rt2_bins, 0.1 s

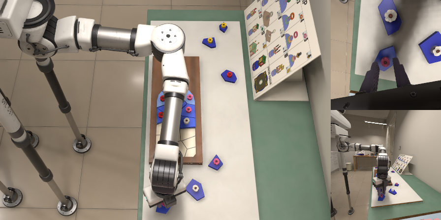R 630 -343 49, 0 1 -100, 86 52 0, 28. Base. Camera 680 -727 1246, -6 50 -86, 99 11 0

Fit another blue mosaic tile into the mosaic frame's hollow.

0 128 128 126 128 128 128 189 128 128 128
